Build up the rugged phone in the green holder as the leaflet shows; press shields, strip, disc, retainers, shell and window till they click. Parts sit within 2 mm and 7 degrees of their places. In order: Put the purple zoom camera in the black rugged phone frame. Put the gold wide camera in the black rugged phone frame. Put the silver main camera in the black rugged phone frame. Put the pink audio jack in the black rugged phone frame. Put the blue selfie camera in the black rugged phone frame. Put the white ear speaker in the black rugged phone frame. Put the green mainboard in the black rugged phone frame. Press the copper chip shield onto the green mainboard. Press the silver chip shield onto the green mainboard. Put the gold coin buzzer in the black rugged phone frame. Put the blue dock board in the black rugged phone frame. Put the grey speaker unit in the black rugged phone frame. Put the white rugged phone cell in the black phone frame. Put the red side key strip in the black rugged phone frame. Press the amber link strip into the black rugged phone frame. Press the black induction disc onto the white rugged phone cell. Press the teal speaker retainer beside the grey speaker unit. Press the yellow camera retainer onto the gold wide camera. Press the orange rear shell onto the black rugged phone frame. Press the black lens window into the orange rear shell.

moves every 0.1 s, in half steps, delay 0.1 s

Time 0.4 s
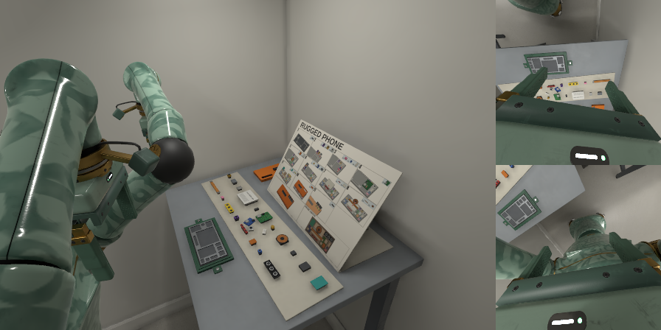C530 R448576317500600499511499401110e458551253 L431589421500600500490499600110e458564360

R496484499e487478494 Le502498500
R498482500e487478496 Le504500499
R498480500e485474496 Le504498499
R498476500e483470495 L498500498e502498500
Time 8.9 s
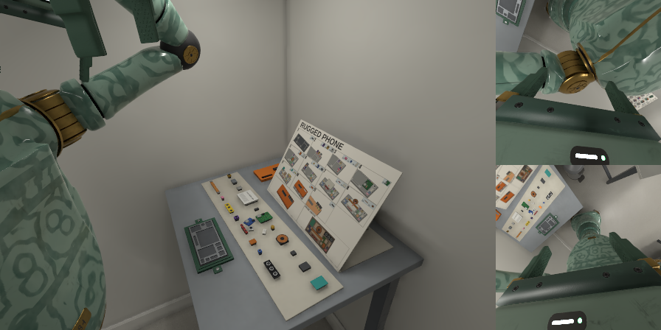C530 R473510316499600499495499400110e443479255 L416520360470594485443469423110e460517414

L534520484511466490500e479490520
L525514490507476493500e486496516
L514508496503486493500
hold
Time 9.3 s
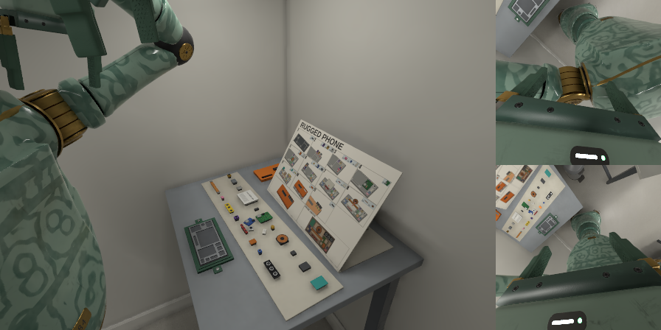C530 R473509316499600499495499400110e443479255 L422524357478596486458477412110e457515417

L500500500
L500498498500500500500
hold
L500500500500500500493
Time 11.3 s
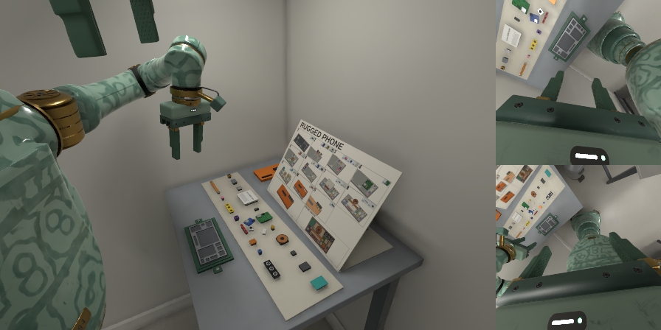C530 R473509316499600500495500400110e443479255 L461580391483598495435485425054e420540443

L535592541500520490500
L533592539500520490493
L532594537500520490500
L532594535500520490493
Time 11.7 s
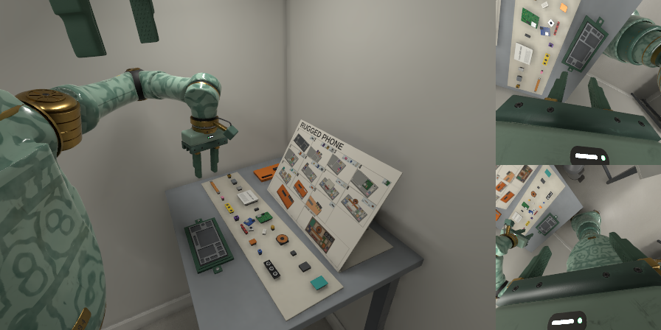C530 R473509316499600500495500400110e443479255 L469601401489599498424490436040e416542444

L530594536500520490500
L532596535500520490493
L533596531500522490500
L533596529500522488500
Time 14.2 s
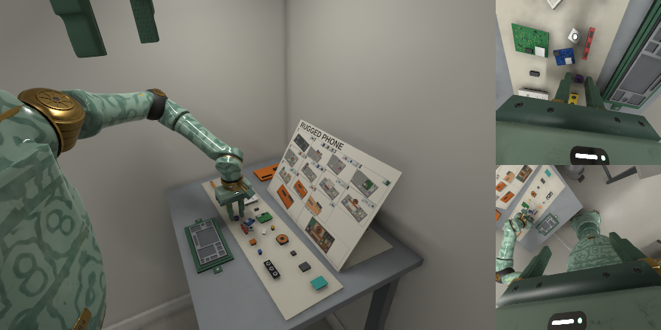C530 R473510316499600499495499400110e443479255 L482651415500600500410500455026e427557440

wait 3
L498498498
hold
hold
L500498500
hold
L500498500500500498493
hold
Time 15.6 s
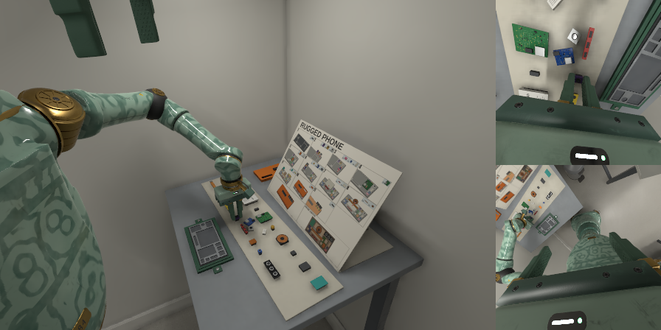C530 R473509316499600500495499400110e443479255 L482651415500600500410500455015e426556440

L500498498
L498492498
L498484498
L494472491
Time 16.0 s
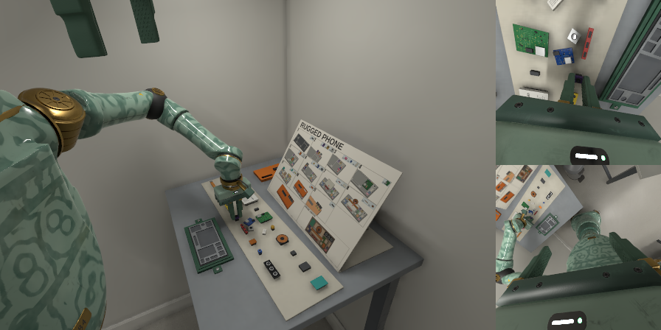C530 R473510316499600499495499400110e443479255 L481649414500600500410500456015e426556440

L487466480
L475468459
L466474441
L463488421500504500500
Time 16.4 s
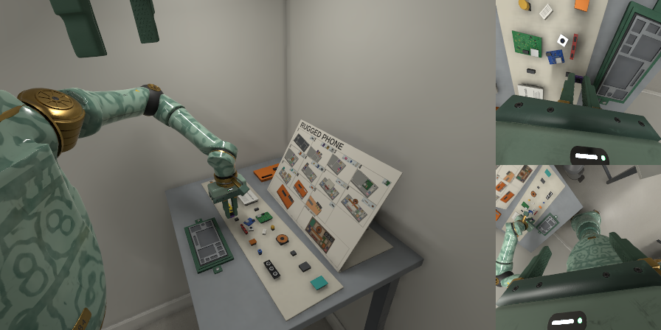C530 R473509316499600499495499400110e443479255 L476642406501600500410501455015e423553441

L464502413500506500500
L469512422500504502500
L476518439
L484522460498502500500
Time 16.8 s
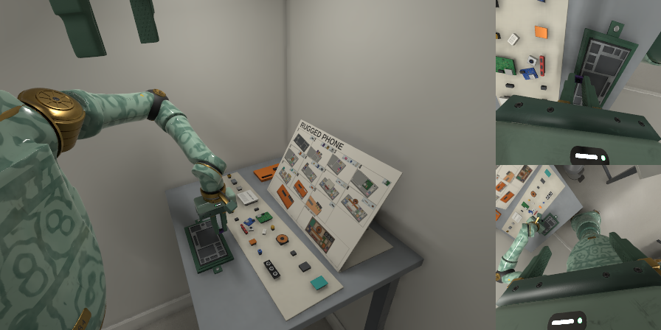C530 R473510316499600499495499400110e443479255 L470645389500600500409500458015e428559439

L490520477
L494512491500502500500
hold
hold
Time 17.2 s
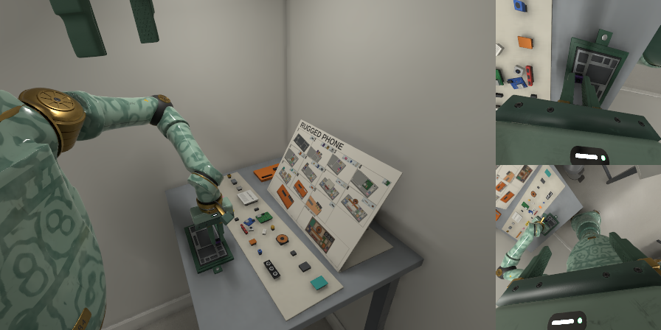C530 R473509316499600499495499400110e443479255 L469648386500600500409500460015e430561438

hold
L500506500
L500512500
L500514500
L500512500
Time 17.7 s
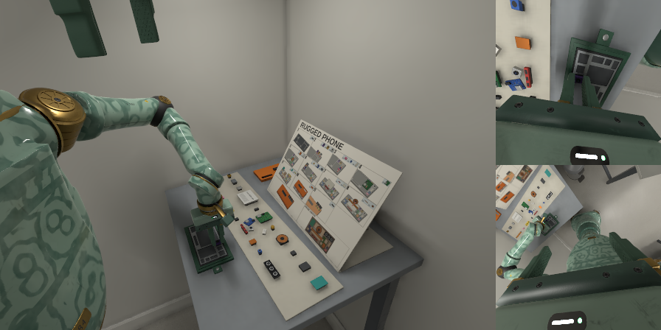C530 R473510316499600499495499400110e443479255 L469650386500600500409500460015e430562437

L500508500
L500508500500500500504
hold
hold
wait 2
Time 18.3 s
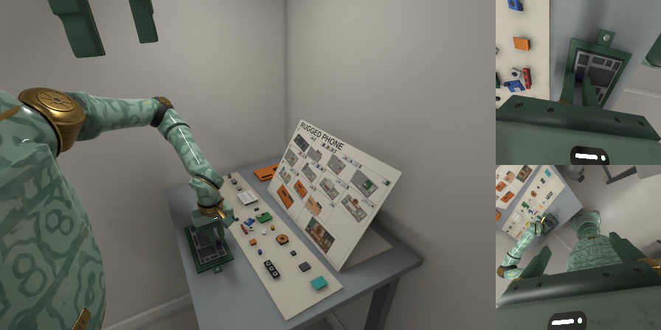C530 R472509316499600500495500400110e443479255 L469650386500600500408500460015e430562437

L500502500
L500496500
L500494500
L498498500
L498506500
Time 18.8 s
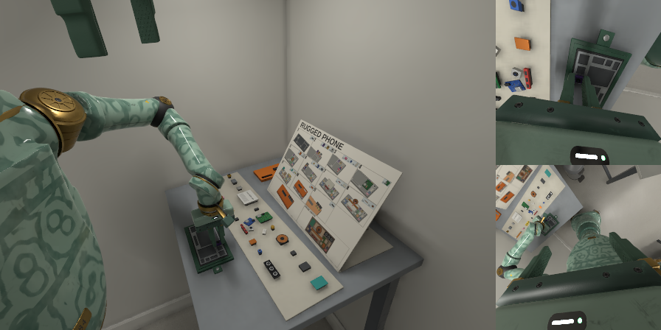C530 R473509316499600499495499400110e443479255 L469650386500600500409500460015e430562437

L498512500
hold
hold
L500502500500500500510
L500500500500500500505
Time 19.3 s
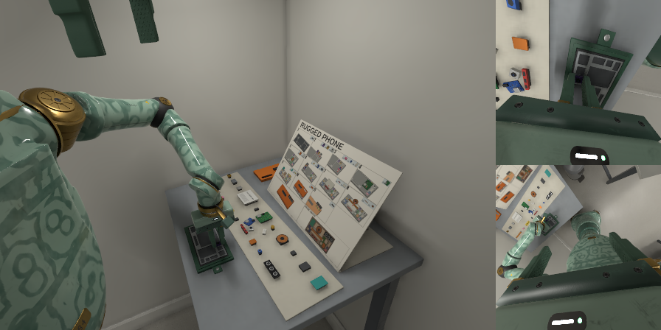C530 R473509316499600500495499400110e443479255 L469651386500600500409500460015e430562437

L500498500
L498496500
L498490500
L500484502
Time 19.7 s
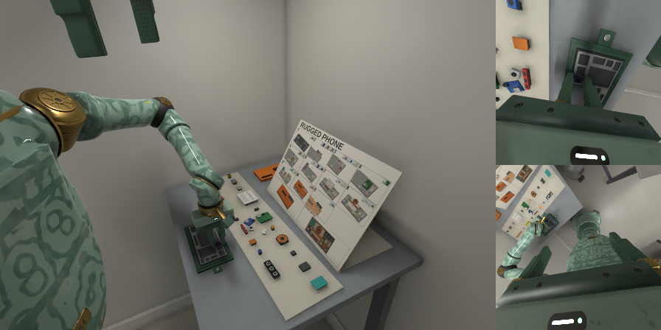C530 R473509316499600499495499400110e443479255 L469651386500600500409500460020e430562437

L502474510
L500466522
L501466542
L502470562
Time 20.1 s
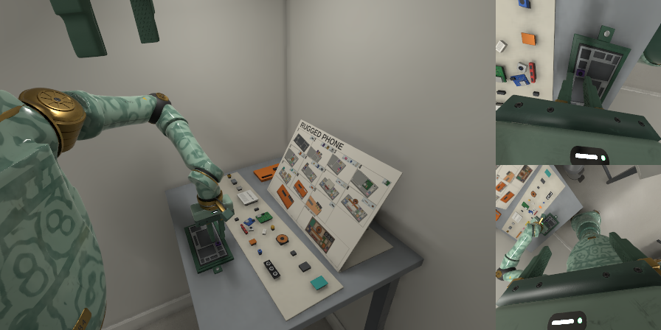C530 R473509316499600500495499400110e443479255 L469645390500600500409500460020e426557440

L504474578500498500500
L504482590
L503488595500498500500
L503492595
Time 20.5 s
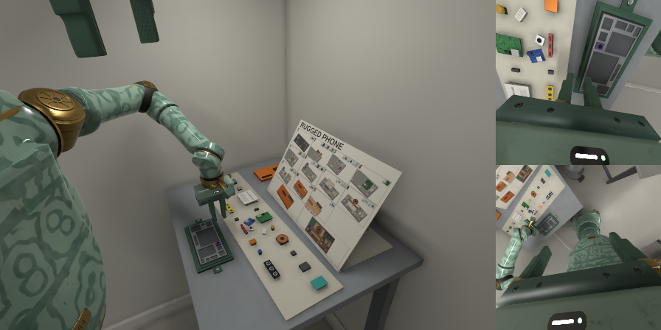C530 R473509316499600500495499400110e443479255 L470640408500600500409500459020e416548444

L503496597500498500500
L501500597
L501500597502498500500
L503500597
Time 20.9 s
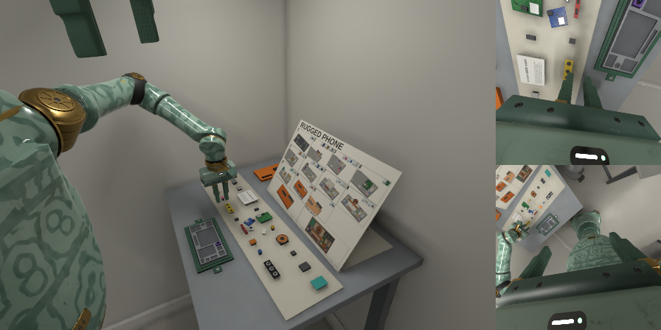C530 R473509316499600500495500400110e443479255 L470639430500600499410500457020e411544445

L501500597500498500500
L501500595500498500500
L501500597
L501502597502498500500
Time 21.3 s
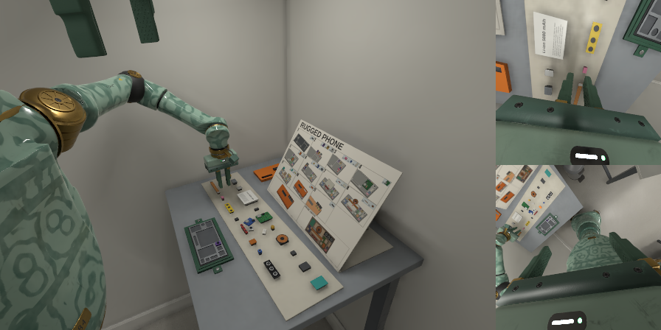C530 R473509316499600500495500400110e443479255 L470639452500600499410500456020e411544445

L501502595
L501502593
L501502581
L502502564500500500500
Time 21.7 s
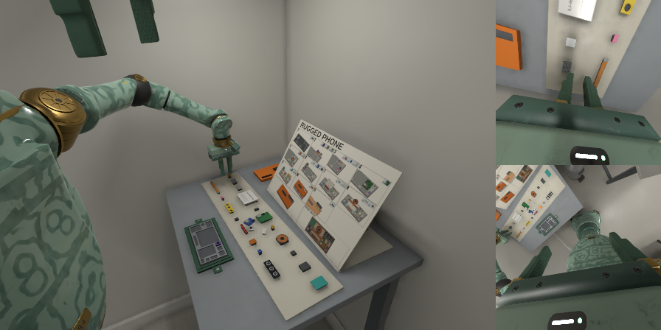C530 R473509316499600500495500400110e443479255 L471639473500600500411500455020e416548444

L501504544
L500506528
L498504514
L499500504
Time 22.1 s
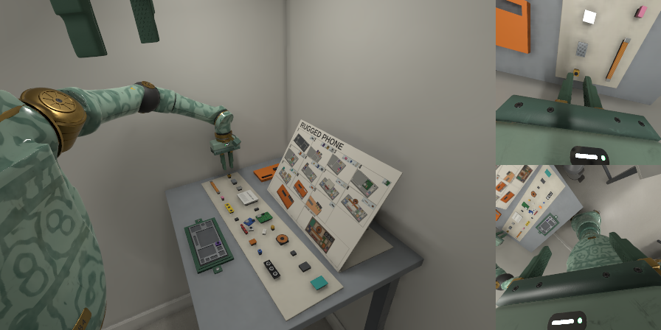C530 R473509316499600500495499400110e443479255 L471640482500600499411500455020e420552442

hold
hold
L500514500500500500503
L500530502
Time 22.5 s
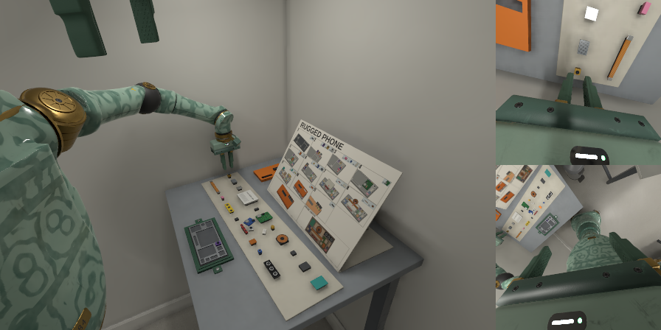C530 R473509316499600499495499400110e443479255 L471641482500600500411500455020e421553442

L502534500
L502528500
L500522500
L498518500
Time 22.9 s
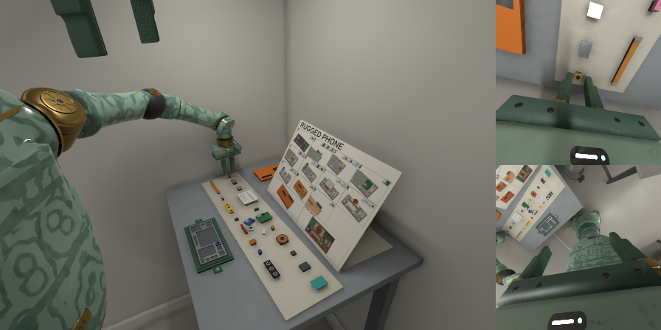C530 R473510316499600499495499400110e443479255 L471648482500600499411500455023e424558440

L500512500
L500508500
hold
hold
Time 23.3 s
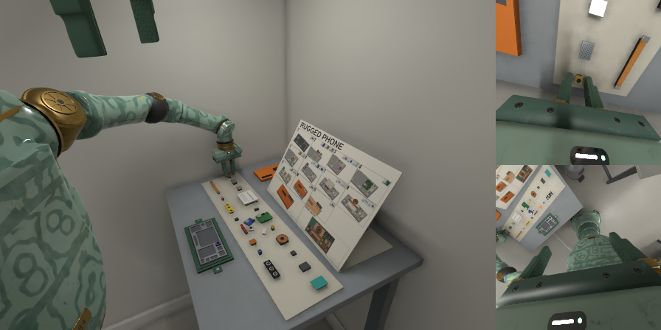C530 R473509316499600499495499400110e443479255 L471650482500600500411500455023e425560440

hold
L500498498500500500493
hold
L500498500500500500494
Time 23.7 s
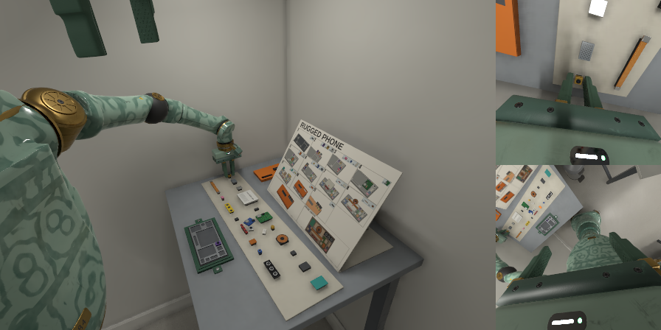C530 R473509316499600499495499400110e443479255 L471650482500600500411500455016e425559440

hold
L498500500500500500495
hold
L500494498
L500488498
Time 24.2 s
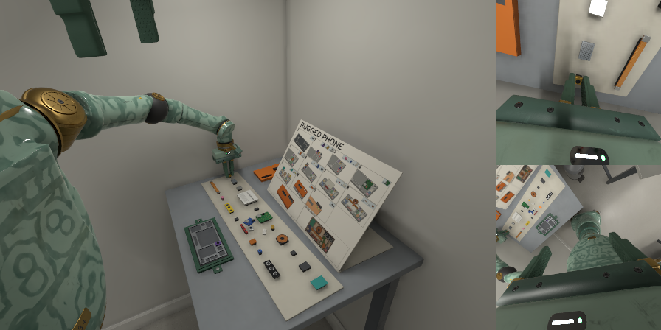C530 R473510316499600499495499400110e443479255 L471650482500600500411500455013e425559440

L499478494
L497468482
L498464462
L497462440
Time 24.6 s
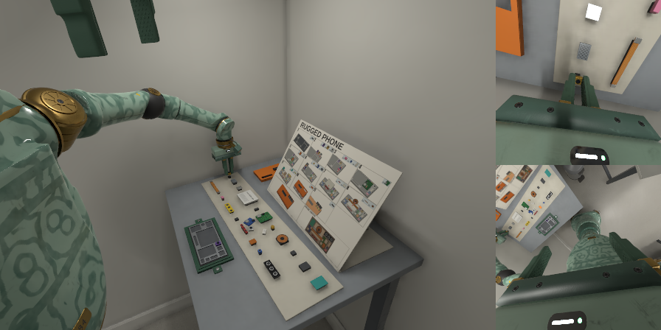C530 R473510316499600499495499400110e443479255 L471645479500600500411500455013e419552443

L494466422
L493470408500502500500
L494476400
L494482398
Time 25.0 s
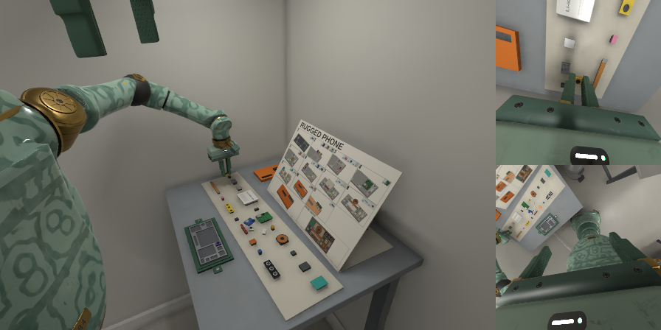C530 R473510316499600499495499400110e443479255 L470638461500600501410501456013e411543445

L496490395498502500500
L496494395
L496498395
L497502395500502500500
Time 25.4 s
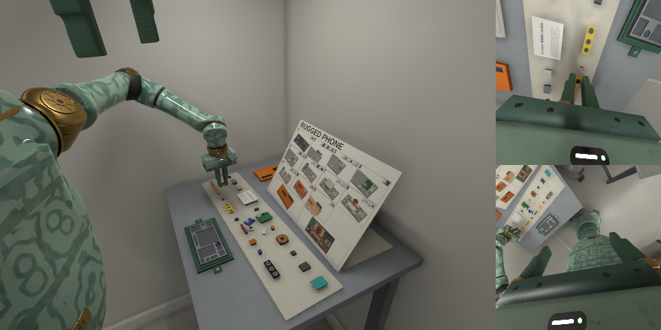C530 R473510316499600499495499400110e443479255 L469636439500600500410501457013e409541445

L497506395
L498508397
L500510397498502500500
L502514396
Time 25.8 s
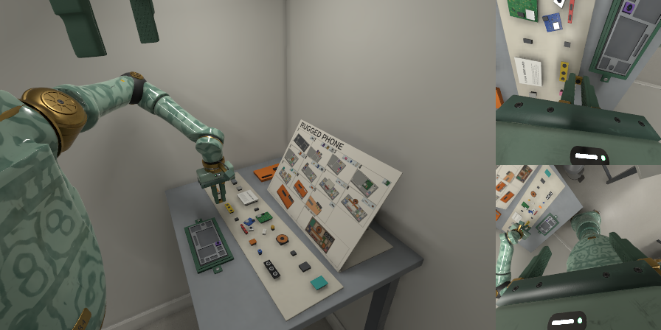C530 R473510316499600499495499400110e443479255 L469638415500600501409500458013e415547444

L502516398
L504518400500502500500e553548479
L504522408
L504522424500502500500
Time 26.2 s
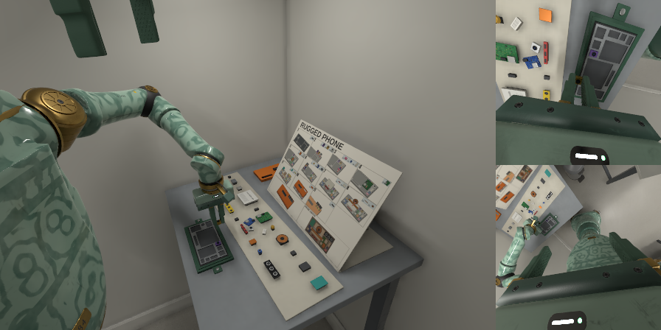C530 R473509316499600499495499400110e443479255 L470642393500600500409500459013e426558440

L502522447
L503520467
L501516482
hold
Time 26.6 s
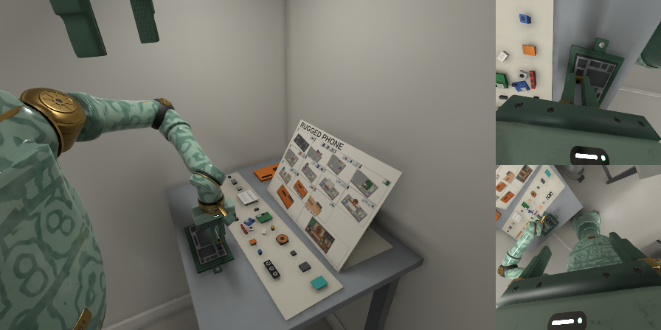C530 R473509316499600499495499400110e443479255 L471647382500600500408500460013e431565436

hold
hold
L500506500
L500514500
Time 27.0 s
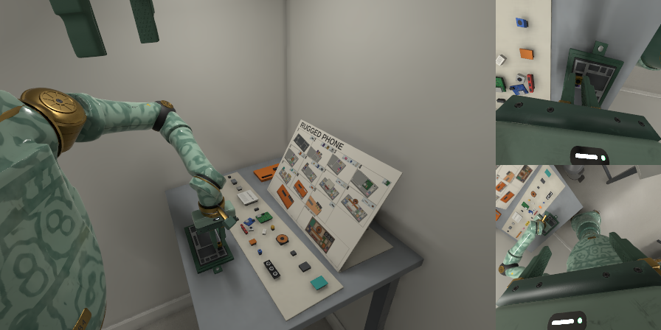C530 R473509316499600499495499400110e443479255 L471648382500600500408500460013e431565435

L500514500
L498512500
L498510500
L500508500
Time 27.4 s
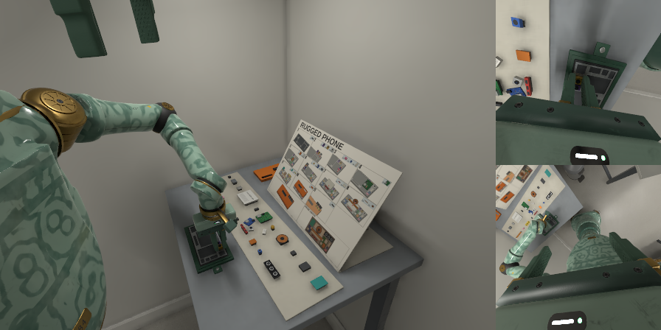C530 R473509316499600500495499400110e443479255 L470651382500600500408500460013e432566435

hold
hold
L500500500500500498510
L500498500500500498505
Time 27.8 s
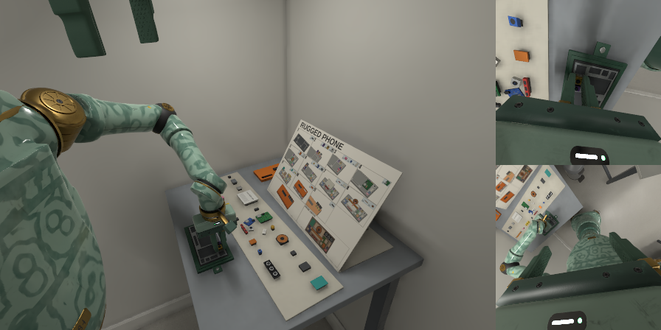C530 R473510316499600499495499400110e443479255 L470651382500600500408500460023e432566435

hold
hold
L500490500
L500482502
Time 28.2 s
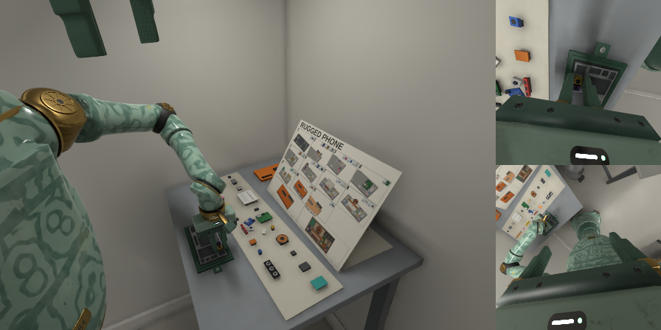C530 R473509316499600500495499400110e443479255 L471650382500600500408500460018e431566435

L507474509
L514470514500498500500
L514474514500486502500
L512482512500476500500
